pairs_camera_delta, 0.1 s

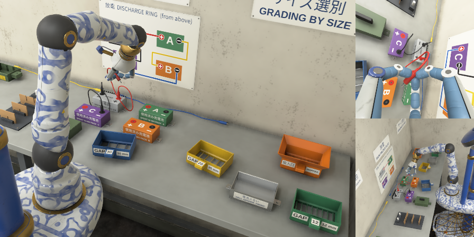R -235 -163 1372, -39 41 83, 61 -56 56, 8, tips 0 -15 131, 9 6 131, -8 6 131. Base. Camera 1690, 6 -84 -54

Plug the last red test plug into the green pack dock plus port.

position x=+28 y=+2 z=+46 rotation rx=+2.1 ry=-1.4 rz=+5.3 grip=-8 thumb thumb_x=+0 thumb_y=+14 thumb_z=-10 index index_x=-6 index_y=-13 index_z=-8 middle middle_x=+3 middle_y=-13 middle_z=-7 | base forward=+0 left=+0 turn_left=+0.0
